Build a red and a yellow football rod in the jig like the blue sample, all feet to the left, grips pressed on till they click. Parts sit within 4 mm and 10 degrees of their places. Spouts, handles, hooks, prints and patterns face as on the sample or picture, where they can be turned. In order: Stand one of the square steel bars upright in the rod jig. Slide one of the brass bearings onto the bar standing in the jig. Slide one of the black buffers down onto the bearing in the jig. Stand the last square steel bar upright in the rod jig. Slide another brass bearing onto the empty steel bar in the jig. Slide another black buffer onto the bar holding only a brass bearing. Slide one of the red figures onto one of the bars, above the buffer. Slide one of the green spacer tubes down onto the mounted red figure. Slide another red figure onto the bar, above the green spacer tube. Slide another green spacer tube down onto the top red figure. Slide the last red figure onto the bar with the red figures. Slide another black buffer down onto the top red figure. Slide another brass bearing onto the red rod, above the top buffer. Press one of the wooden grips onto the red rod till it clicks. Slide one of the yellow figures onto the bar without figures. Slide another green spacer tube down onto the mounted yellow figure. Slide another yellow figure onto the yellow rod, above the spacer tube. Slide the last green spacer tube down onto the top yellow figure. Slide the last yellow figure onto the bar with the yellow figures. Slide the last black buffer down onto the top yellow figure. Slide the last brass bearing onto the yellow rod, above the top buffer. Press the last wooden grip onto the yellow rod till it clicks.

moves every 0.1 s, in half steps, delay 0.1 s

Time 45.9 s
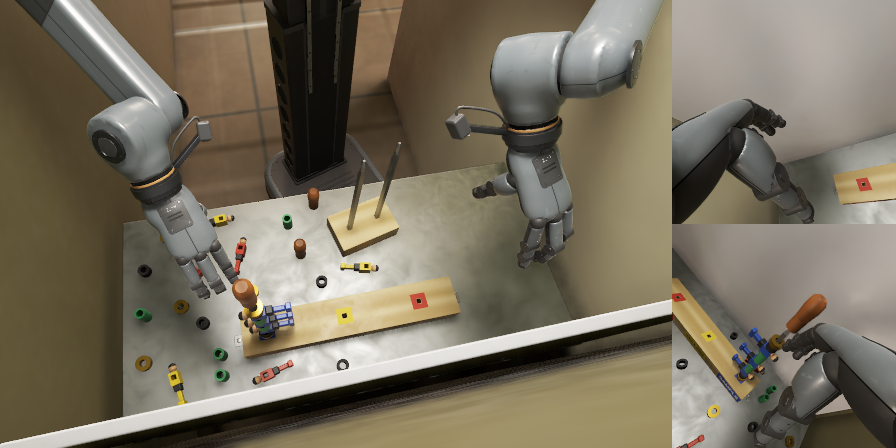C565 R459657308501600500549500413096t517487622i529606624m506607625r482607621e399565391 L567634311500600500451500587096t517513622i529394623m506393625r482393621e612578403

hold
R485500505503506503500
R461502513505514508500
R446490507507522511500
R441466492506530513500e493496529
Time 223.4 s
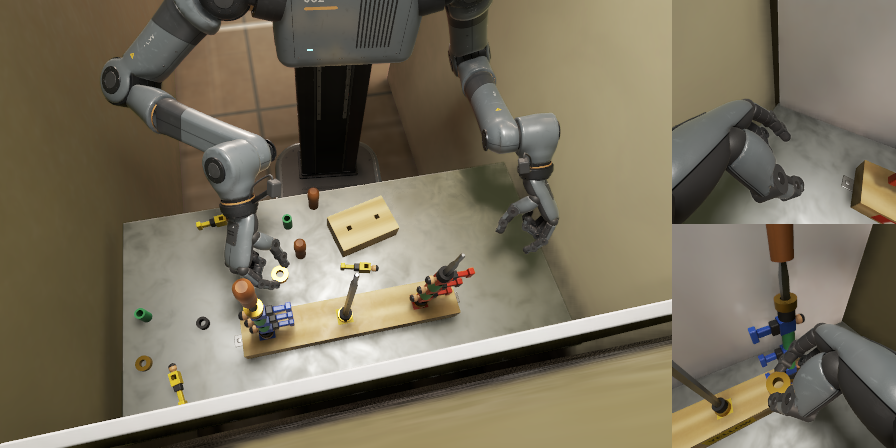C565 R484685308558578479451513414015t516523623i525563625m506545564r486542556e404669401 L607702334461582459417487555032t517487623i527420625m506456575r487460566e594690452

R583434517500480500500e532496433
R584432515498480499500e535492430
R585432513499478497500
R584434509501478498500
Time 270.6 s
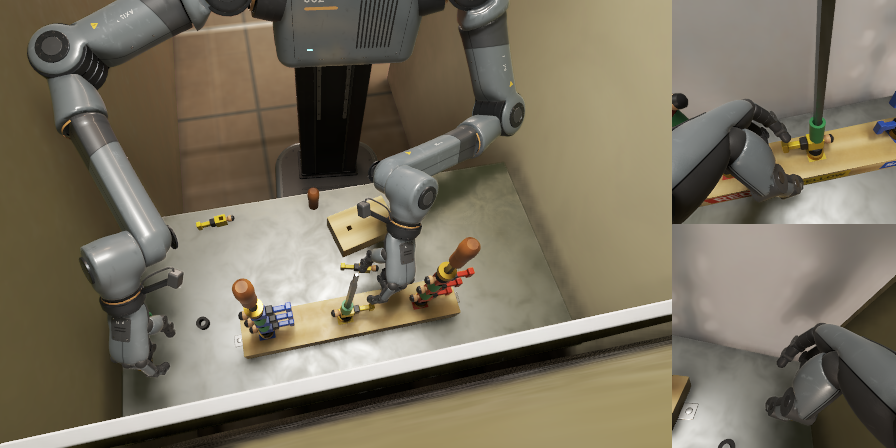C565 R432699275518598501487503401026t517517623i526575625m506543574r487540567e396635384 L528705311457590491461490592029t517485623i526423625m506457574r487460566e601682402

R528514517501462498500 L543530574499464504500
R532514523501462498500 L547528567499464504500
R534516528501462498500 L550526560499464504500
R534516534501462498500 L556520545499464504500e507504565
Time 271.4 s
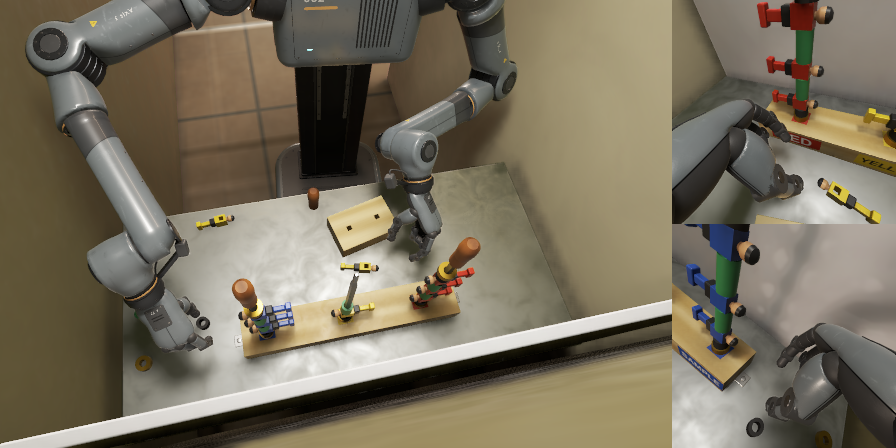C565 R445706287515598511542503409026t517517623i526575625m506543574r487540567e396634384 L550714333463587466420489559029t517485623i526422625m506457575r487460566e605687433

R528516549503462499500 L566476474492466505500e493506502
R528516551503462499500 L565468463492466505500e490506488
R524514550503462497500 L566464457490466505500e489506479
R520512548503462497500 L568462455490466505500e488504474
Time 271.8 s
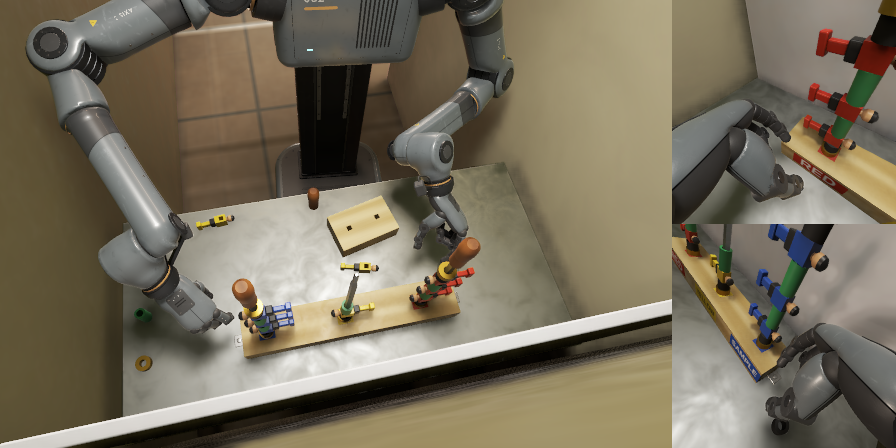C565 R451709298512598516566504425026t517517623i526575625m506543574r487540567e395634386 L565709328470583453408488537029t517485623i526422625m506457575r487460566e604688434

R518512548503462499500 L571464459490466505500e491504473
R516510549503462499500 L577464465488464504500e494502476
R512508547503462499500 L580470475489466502500e497502484
R508506546504462500500 L573478489491472501500e500500496
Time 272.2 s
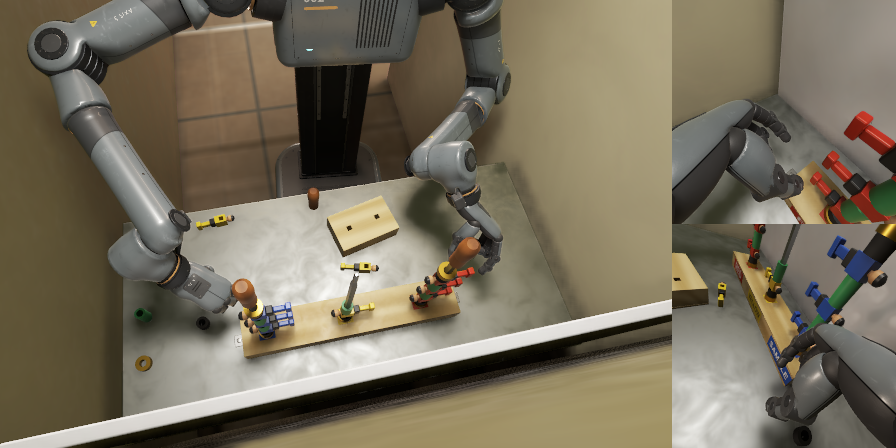C565 R455712309508598520584504446026t517517623i526575625m506543574r487540567e395636387 L581701319481578440402486514029t517485623i526422625m506457575r487460566e602689428

R506506545504462500500 L558488500493478502500e503498503
R503506544504462500500 L533496504496488500500
R501506541504464500500 L513498501
R500506540504464500500
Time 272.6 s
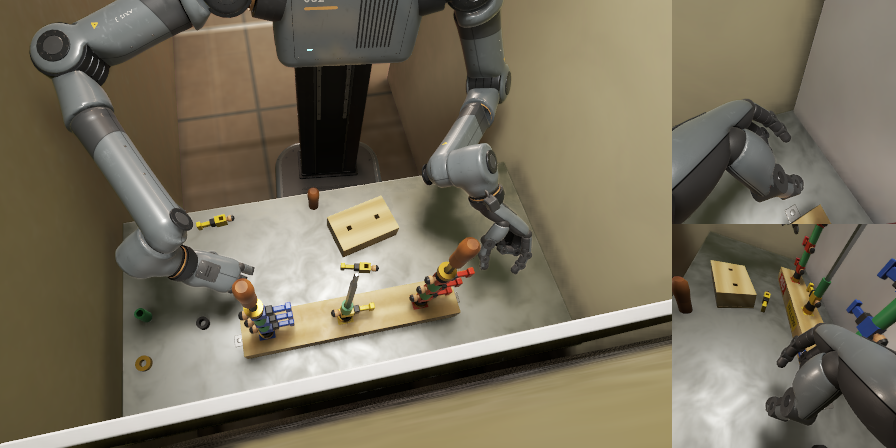C565 R456713319502597524596505472026t517517623i526575625m506543574r487540567e395637387 L593698317490574434401485499029t517485623i526422625m506457575r487460566e602688428

R498504540504462500500
R498504540504462501500
R497504537504462501500 L499500502
R495504536506462502500
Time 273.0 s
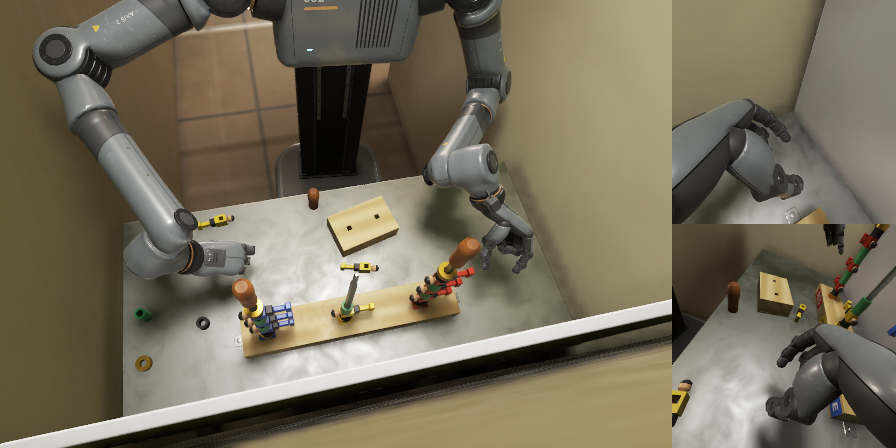C565 R455715328495597525600505500026t517517623i526575625m506543574r487540567e396638386 L594698317490574434401486498029t517485623i526422625m506457575r487460566e602688428

R495502536506464502500
R493502536504464501500
R493504536504462501500
R494504534504462501500 L500500500
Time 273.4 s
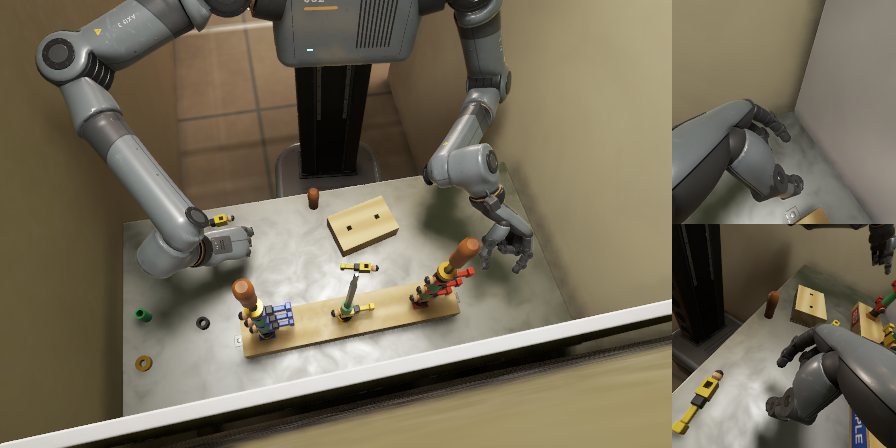C565 R453715335486596526596506528026t517517623i526575625m506543574r487540567e396639385 L594698317490574434401486498029t517485623i526422625m506457575r487460566e602688429

R492504531503462503500
R492504531503462503500
R492504531503464503500e506500489
R491504529503464503500e505500491
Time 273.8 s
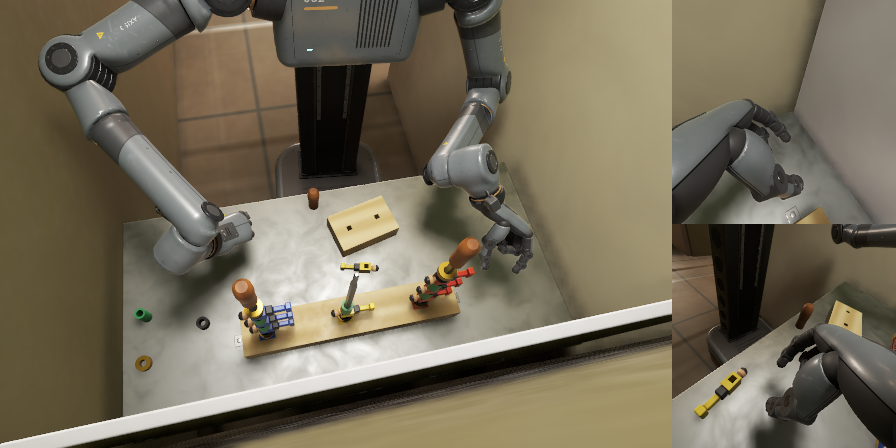C565 R451716343478595522584507554026t517517623i526575625m506543574r487540567e397640384 L594698317490574434401486499029t517485623i526422625m506457575r487460566e602688429

R489504528503462503500e505502493
R491506529503462503500e505502493
R492506527503464503500
R491506524503464503500
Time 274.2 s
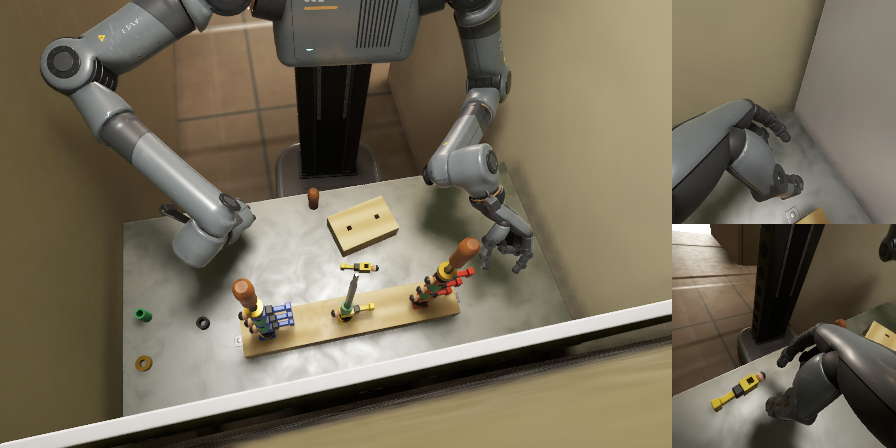C565 R449717349470594517565508575026t517517623i526575625m506543574r487540567e398640382 L594698317490574434401486499029t517485623i526422625m506457575r487460566e602688429

R491508522500462504500
R491508522500462504500
R490508520501462503500
R492510516501462503500
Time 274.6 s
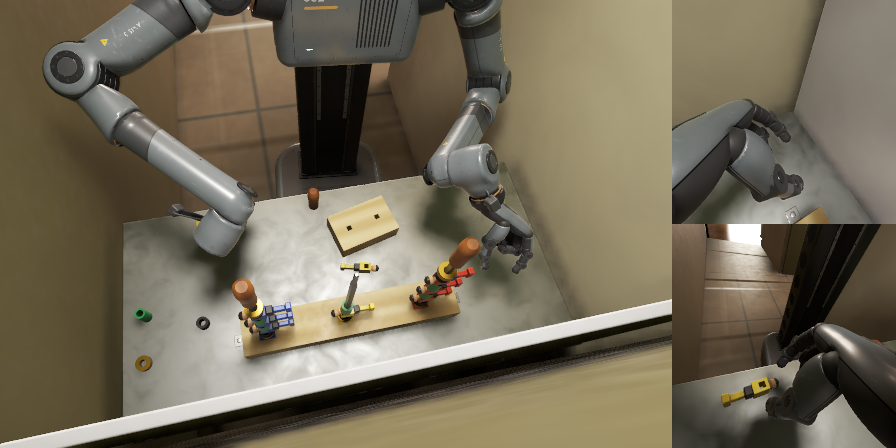C565 R447719353464593508542508590026t517517623i526575625m506543574r487540567e399641382 L594698317490574434401486499029t517485623i526422625m506457575r487460566e602688429

R492512516500462504500
R493512512500464504500
R494512511501464503500
R495512509499468502500
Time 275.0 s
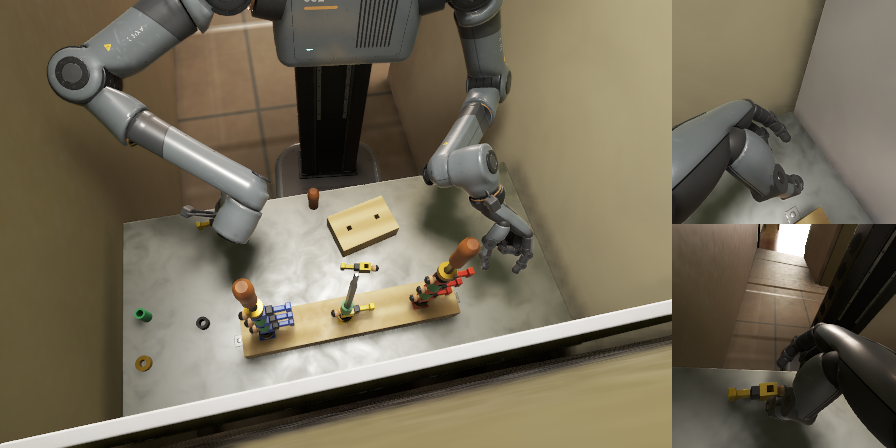C565 R444722356460592498515509599026t517517623i526575625m506543574r487540567e400643381 L594698317490574434401486499029t517485623i526422625m506457575r487460566e602688429

R496510505499476502500
R499506502499488502500
hold
hold
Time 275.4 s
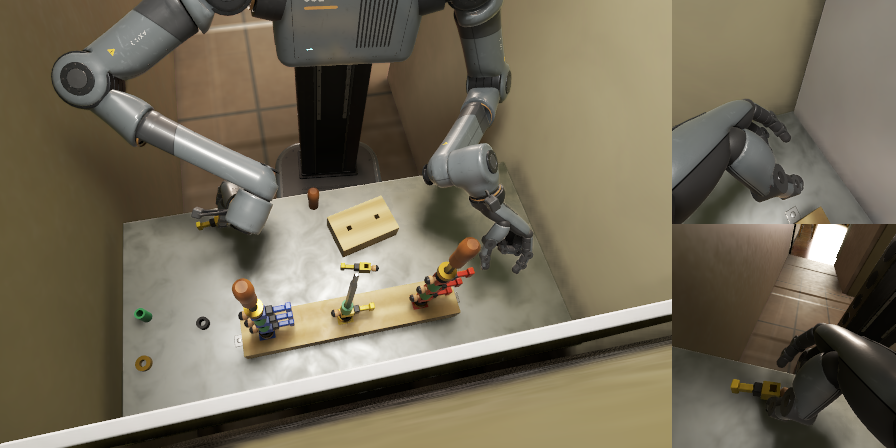C565 R444724357460591491497509600026t517517623i526575625m506543574r487540567e400644381 L594698317490574434401486499029t517485623i526422625m506457575r487460566e602688429

R492514499t500503500i500498500
R485530499t500505500i499495500
R487534499
R492530499500502500500t500504500i500495500
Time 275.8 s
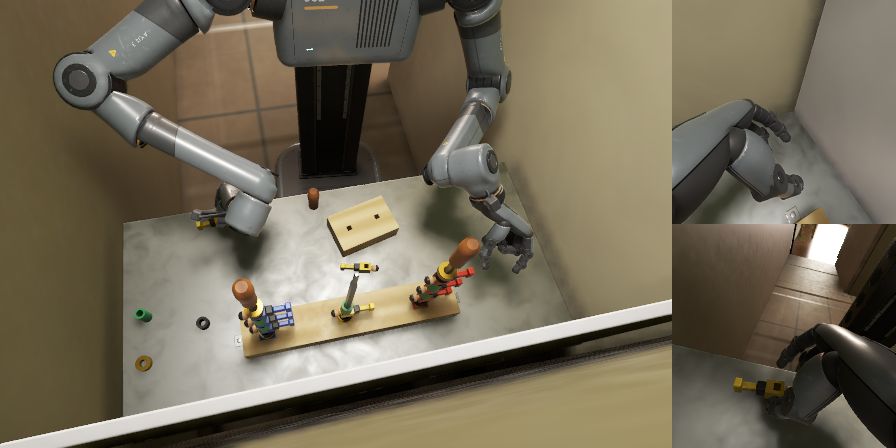C565 R442727357460591491497509600023t517519623i526574625m506543574r487540567e401645381 L594698317490574434401486499029t517485623i526422625m506457575r487460566e602688429

R496522499t500503500i500495500
R500516500t500503500i500495500
R502508501t500503500i500495500
R500504500t500503500i500495500
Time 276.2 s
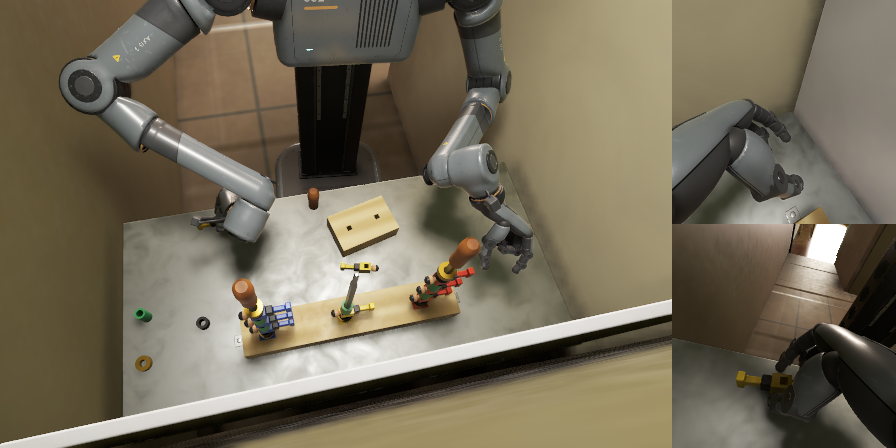C565 R441732356460591491498509600015t517524623i525567625m506543574r487540567e402648381 L594698317490574434401486499029t517485623i526422625m506457575r487460566e602688429

Rt500503500i500495500
Rt500504500i500495500
Rt500504500i500495500
Rt500504500i500495500
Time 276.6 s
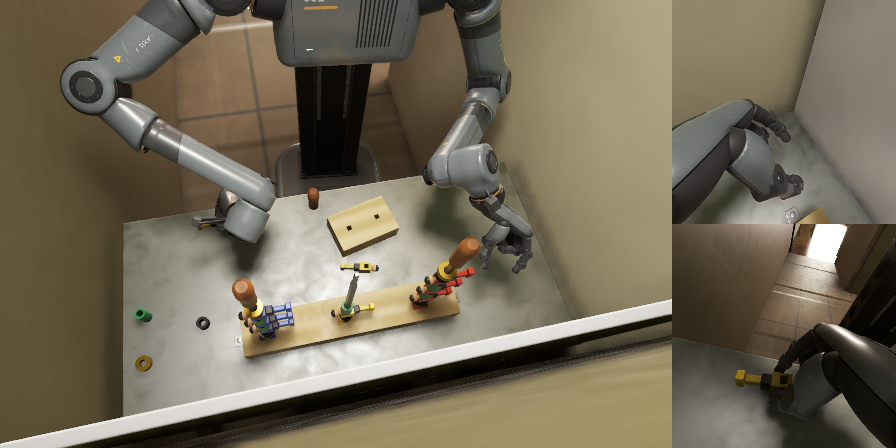C565 R441733357460591491498509600009t517527623i525561625m506543574r487540567e402648381 L594698317490574434401486499029t517485623i526422625m506457575r487460566e602688429

Rt500502500i500497499
Rt501508498i499491497m500500498r500500498
Rt502514496i499486494m500500497r500500497
R500496500t502515495i499486494
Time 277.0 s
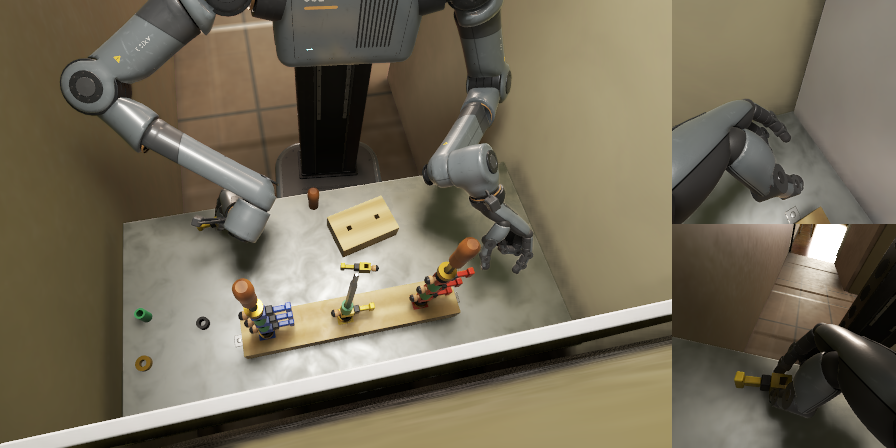C565 R441732356460591491498509600007t516528624i525559625m506543574r487540566e402648381 L594698317490574434401486499029t517485623i526422625m506457575r487460566e602688429

R500488500t502516496i499484494m500500497r500500497
R500476500t503516496m500500497r500500497
R500468500500502500500m500500497
R501470498500510500500m500500497r500500497
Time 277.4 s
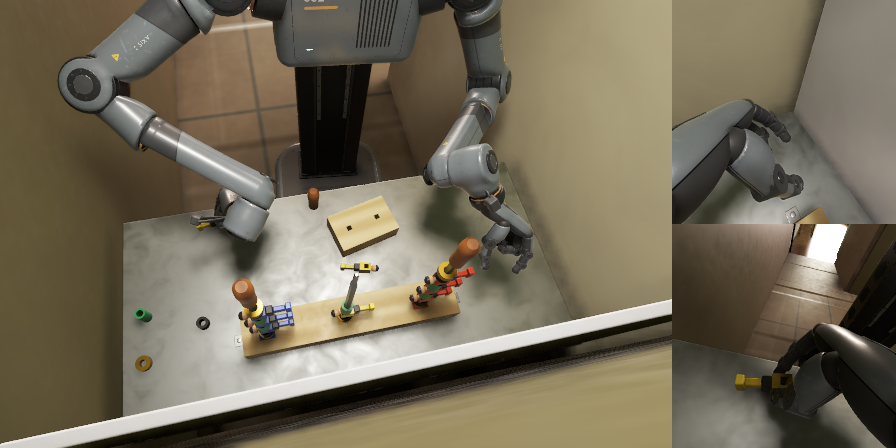C565 R441730356460591491498509600005t515530623i525558625m506543570r487540562e401647381 L594698317490574434401486499029t517485623i526422625m506457575r487460566e602688429

R503476497500522500500
R507476494500530500500m500500497r500501497
R508474490500534500500
R511470487501536498500
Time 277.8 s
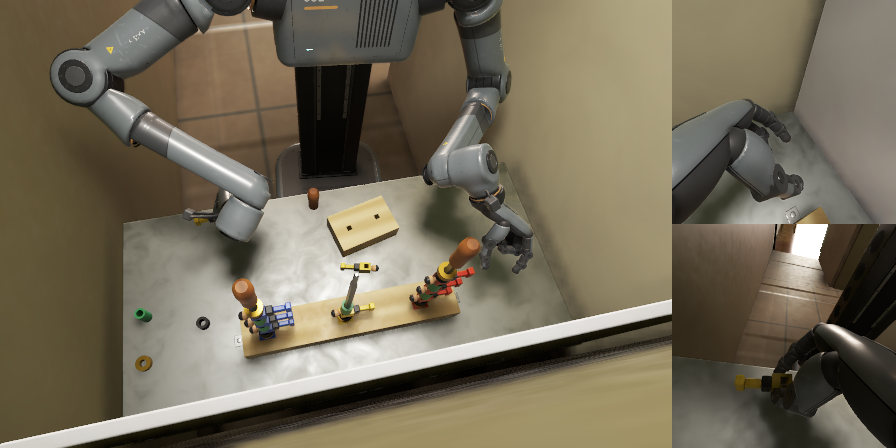C565 R442724356459591496512509599005t515530623i525558625m506544567r487540559e400644382 L594698317490574434401486499029t517485623i526422625m506457575r487460566e602688429

R516468485501538498500t505515496m500501498r500501498
R520466482500538500500
R523464479500538500500
R526462476500536500500
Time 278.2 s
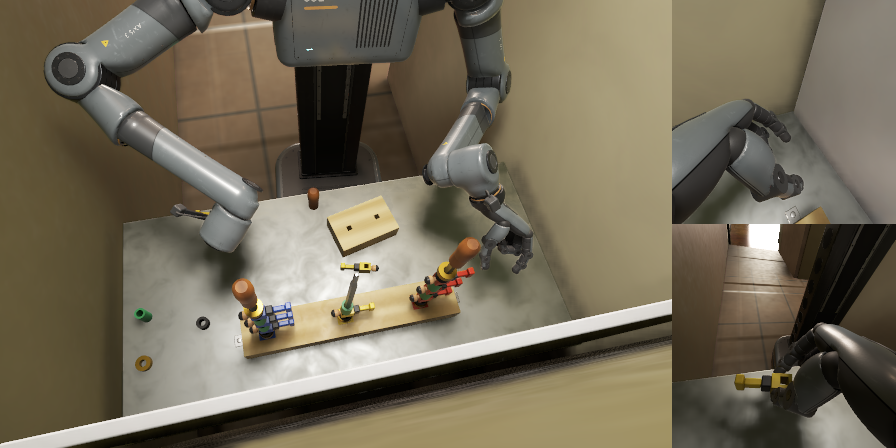C565 R445717353460591508538509592005t516530623i525559625m506544564r487542557e399641381 L594698317490574434401486499029t517485623i526422625m506457575r487460566e602688429

R529460475500536500500
R531460473500538500500e502484488
R534458472500538500500
R537456471500536500500
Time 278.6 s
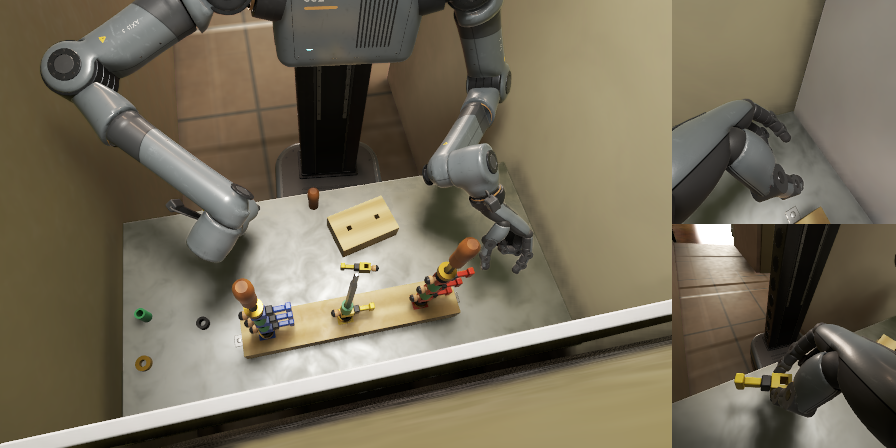C565 R452709348464592518562509578005t516530623i525559625m506545564r487542556e400638379 L594698317490574434401486499029t517485623i526422625m506457575r487460566e602688429

R539454470501536498500
R539452470501536498500
R540452468498538499500
R542450469500538500500
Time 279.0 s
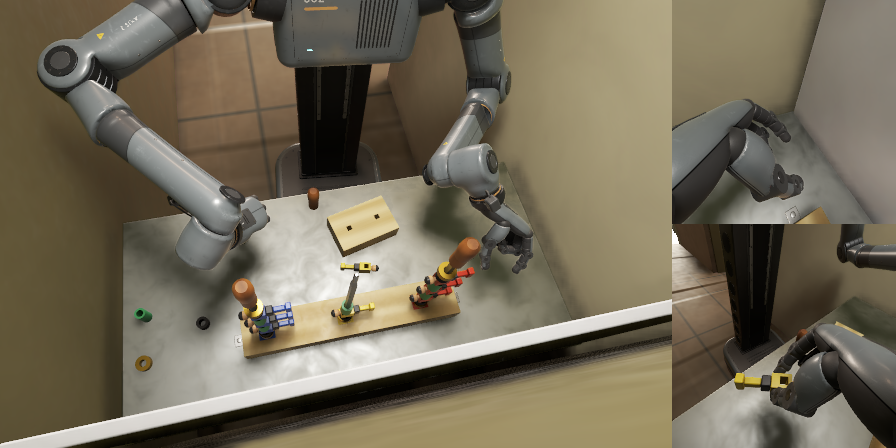C565 R460699342471592527581508558005t516530623i525559625m506545564r487542556e401636377 L594698317490574434401486499029t517485623i526422625m506457575r487460566e602689428

R543450467500536500500
R544448468500536500500
R544448468500538500500
R544446468498538499500
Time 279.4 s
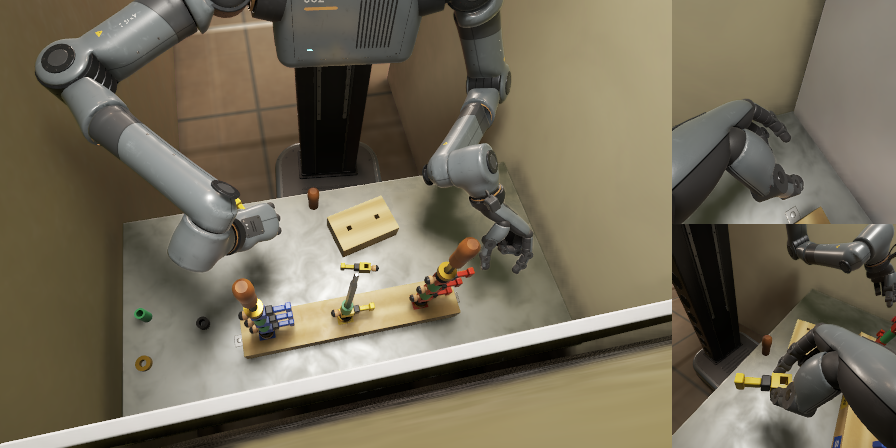C565 R470688336479592534594509534005t516530623i525559625m506545564r487542556e402634375 L594698317490574434401486499029t517485623i526422625m506457575r487460566e602689428

R544446470498536499500
R544446470500536500500e504476491
R544448470501536498500
R540448468501538498500
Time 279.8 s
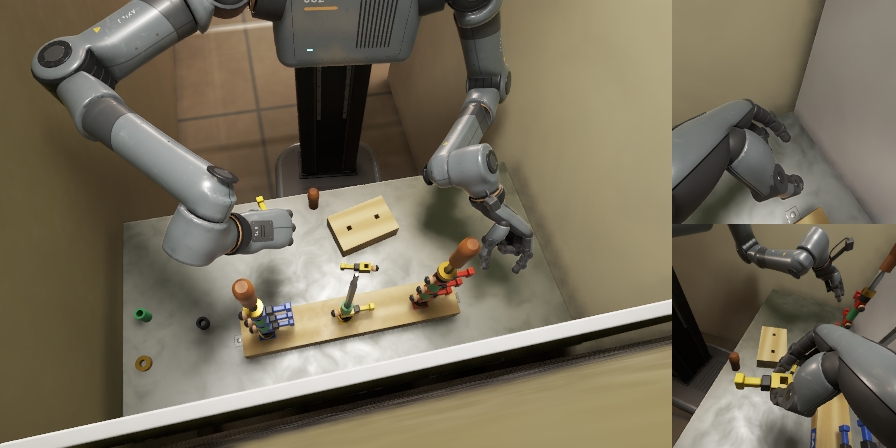C565 R480676329489592539599509507005t516530623i525559625m506545564r487542556e403630372 L594698317490574434401486499029t517485623i526422625m506457575r487460566e602688428

R539448470498538499500
R537448469498536499500
R537450471500536500500
R537454471500538500500
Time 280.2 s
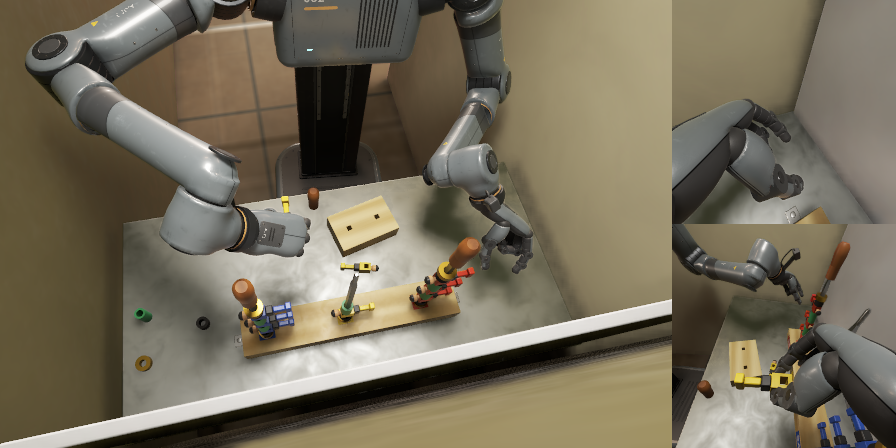C565 R489665323501592540597508479005t516530623i525559625m506545564r487542556e404626371 L594698317490574434401486499029t517485623i526422625m506457575r487460566e602688429

R534456472500538500500
R530456471500536500500
R528458472498536499500
R525462473498538499500
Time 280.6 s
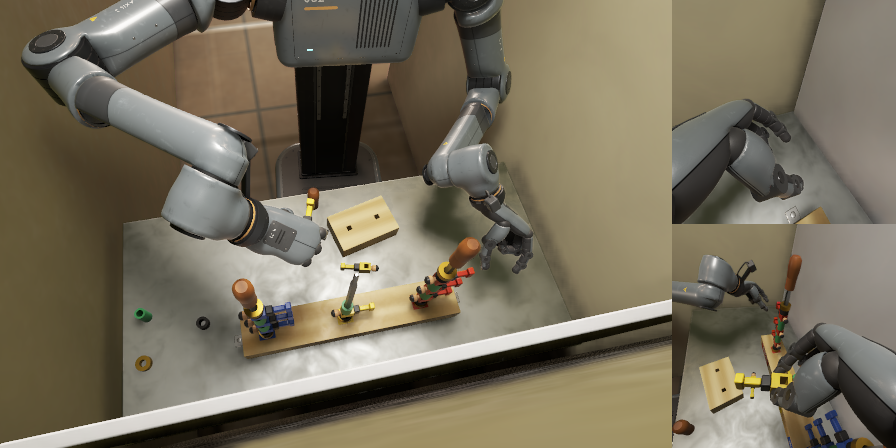C565 R497655316511592539588509453005t516530623i525559625m506545564r487542556e406623369 L594698317490574434401486499029t517485623i526422625m506457575r487460566e602688429

R523468472500538500500
R519470473501536498500
R516474474501536498500t505516495r500501500e503480497
R513476473498538499500e503476499
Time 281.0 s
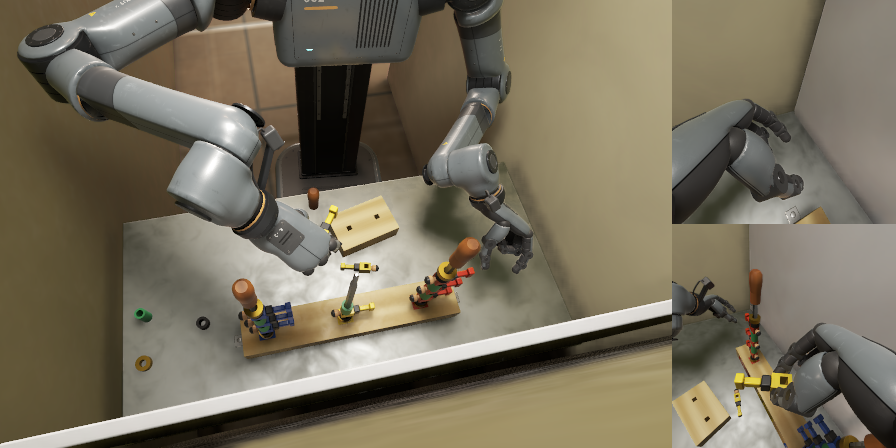C565 R502647310522591534572508431005t516530623i525559625m506545564r487542556e407620368 L594698317490574434401486499029t517485623i526422625m506457575r487460566e602688429

R510480474498538499500
R507484475500538500500
R505486474500536500500
R504490474500536500500
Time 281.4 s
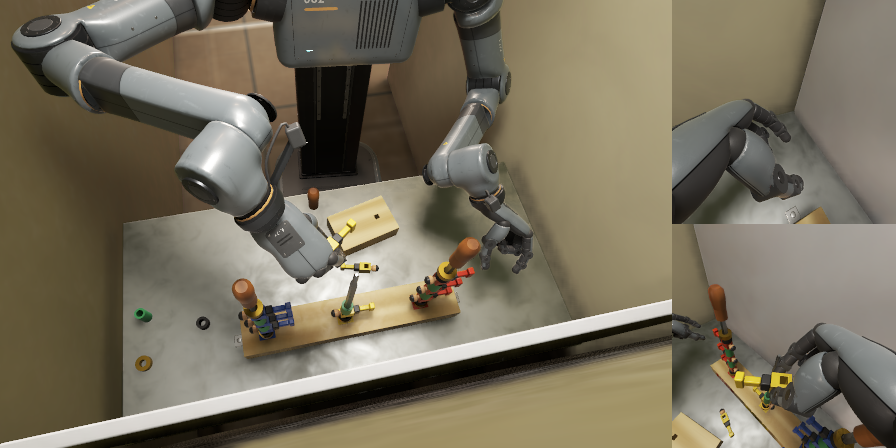C565 R505643304531591526550508414005t517530623i525559625m506545564r486543556e407616367 L594698317490574434401486499029t517485623i526422625m506457575r487460566e602689428

R503492475500538500500
R500496477500538500500
R498498476498536499500
R498500476500536500500
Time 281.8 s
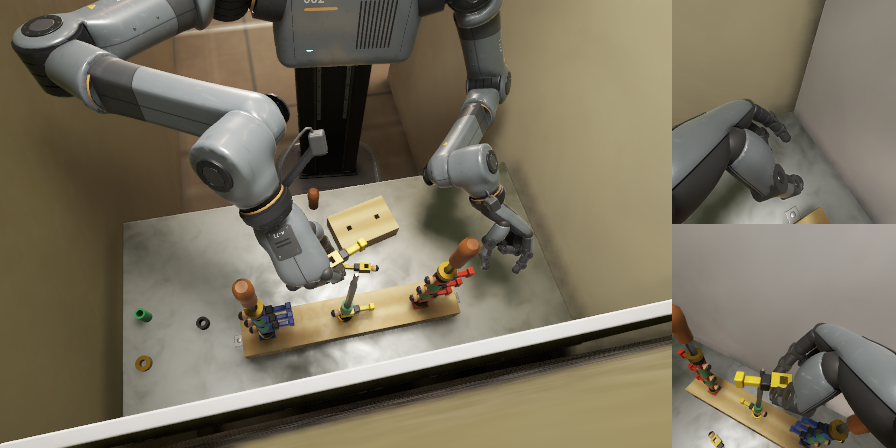C565 R506641298537591517525508403005t517530623i525559625m506545564r486543556e409615366 L594698317490574434401486499029t517485623i526422625m506457575r487460566e602689428

R500502477500536500500
R505506481500532500500
R509506486500524500500
R507504492500512500500
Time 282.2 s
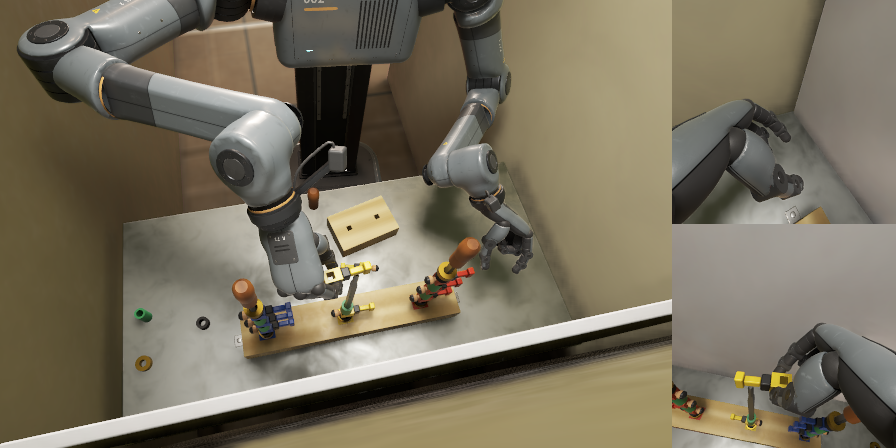C565 R506642293541591507499508400005t517530623i525559625m506545564r486543556e411615363 L594698317490574434401486499029t517485623i526422625m506457575r487460566e602689428

hold
hold
hold
R528500517500502500500
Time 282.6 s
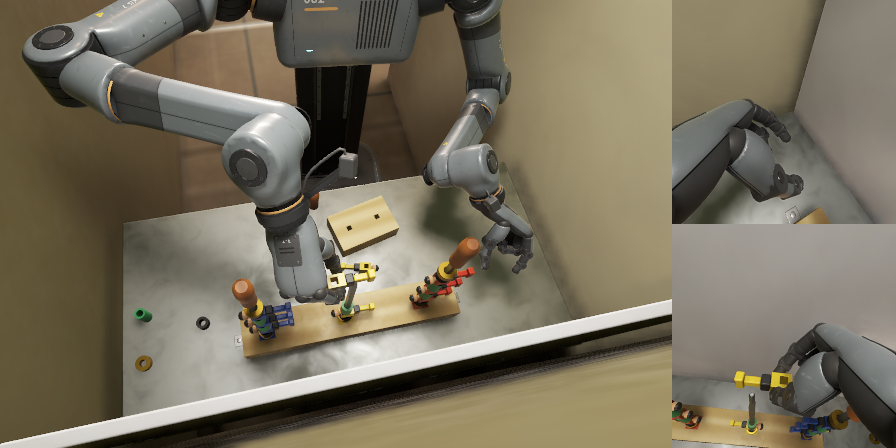C565 R507642292541591505494509401005t517530623i525559625m506545564r486543556e413615362 L594698317490574434401486499029t517485623i526422625m506457575r487460566e602689428

R555502529
R550504525500502500500e522496483
R527504514e512494492
R506512507
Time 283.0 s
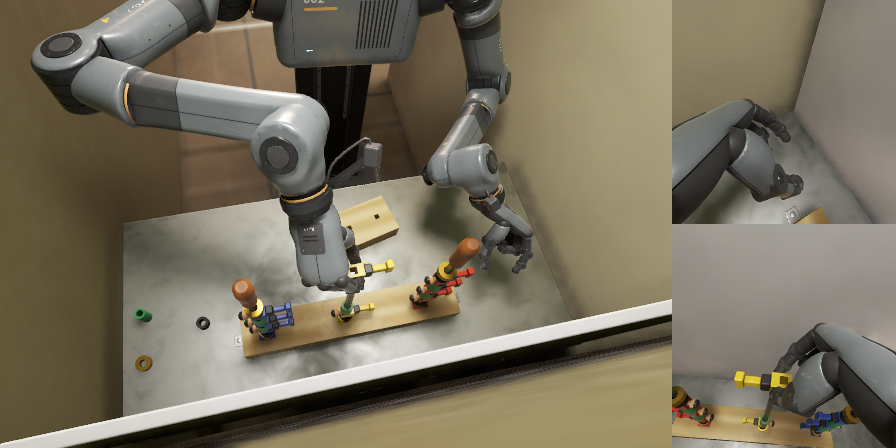C565 R515643296541591505493509401005t517530623i525559625m506545564r486543556e416616359 L594698317490574434401486498029t517485623i526422625m506457575r487460566e602689428

R499518502
R498528499
R500538500
R502548501
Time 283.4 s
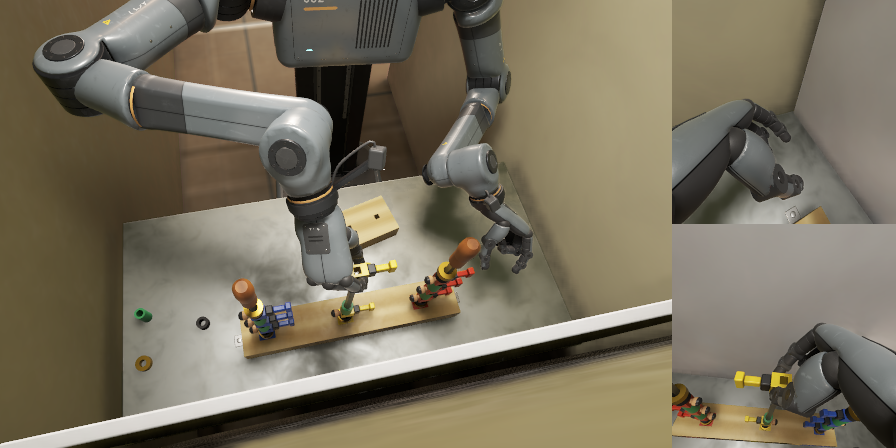C565 R516647297541591505492509401005t517530623i525559625m506545564r486543556e416617359 L594698317490574434401486499029t517485623i526422625m506457575r487460566e602689428

R500556500
R500568500
R500578500
R500582500e499534504
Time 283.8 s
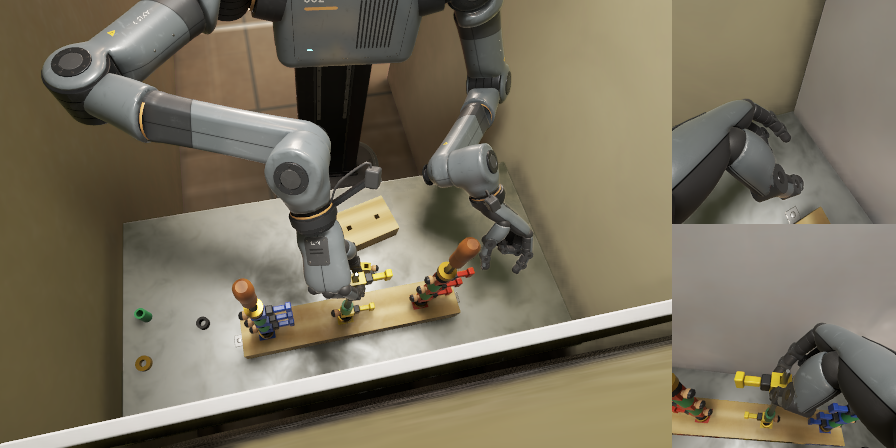C565 R516659297541591505492509401005t517530623i525559625m506545564r486543556e416623359 L594698317490574434401486499029t517485623i526422625m506457575r487460566e602689428

R500584500e501532503
R500582500
R500582500
R500580500
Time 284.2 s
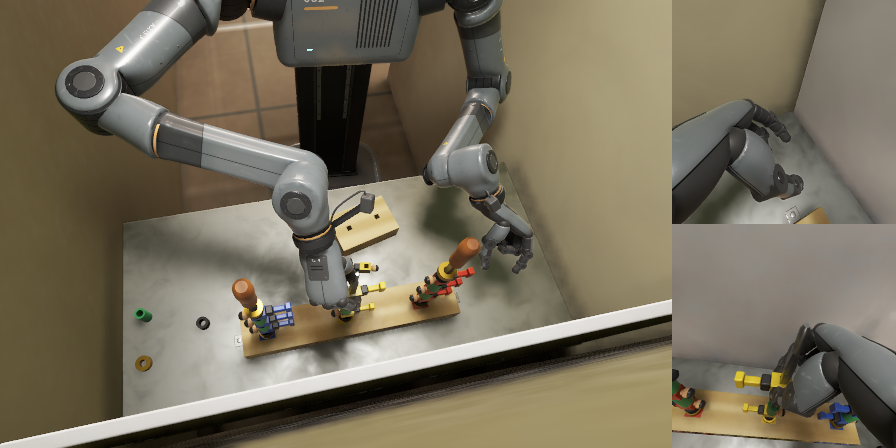C565 R516677296541591505492509401005t517530623i525559625m506545564r486543556e416630360 L594698317490574434401486499029t517485623i526422625m506457575r487460566e602688429

R499578502t503515495
R499558502
R500538500
R500516500
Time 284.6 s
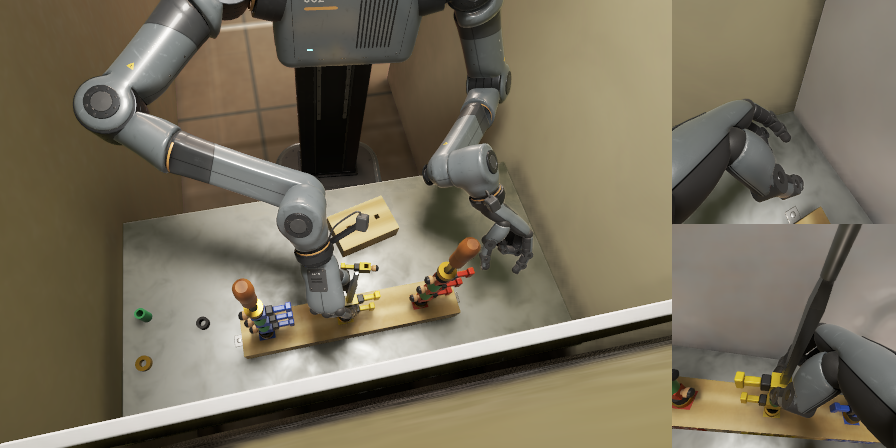C565 R516692296541591505492509401006t517530623i525559625m506545564r486543556e417639361 L594698317490574434401486499029t517485623i526422625m506457575r487460566e602688429

hold
hold
hold
hold
hold
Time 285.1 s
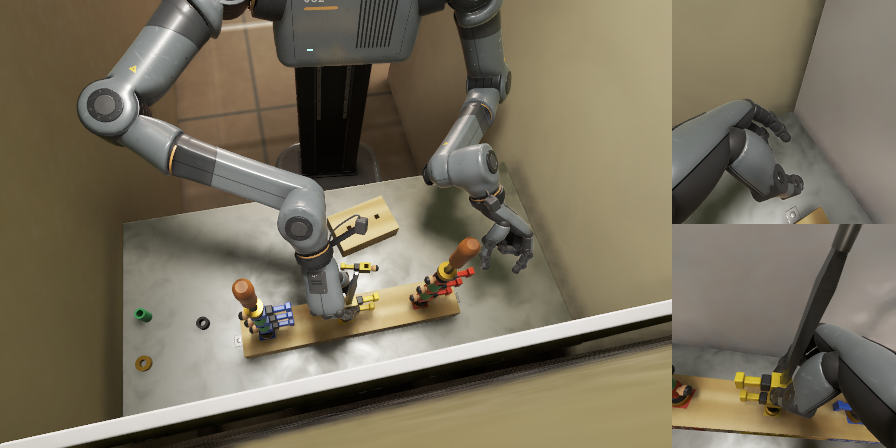C565 R516695296541591505492509401005t517530623i525559625m506545564r486543556e417640361 L594698317490574434401486499029t517485623i526422625m506457575r487460566e602688429

R498498499
hold
R500498500
hold
hold
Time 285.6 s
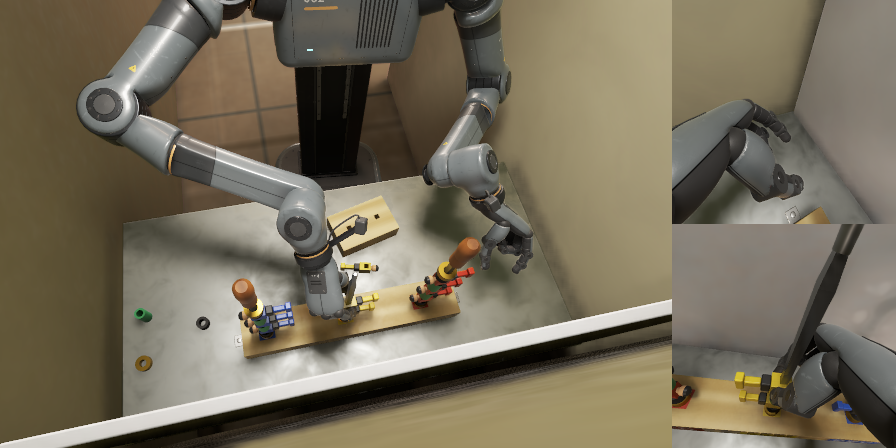C565 R516694296541591505492509401005t517530623i525559625m506545564r486543556e417640361 L594698317490574434401486499029t517485623i526422625m506457575r487460566e602688429

R500500500t503512497i499488495
R500502500t501504499i500496498
Rt500499500i500501500
Rt500499500i500501500
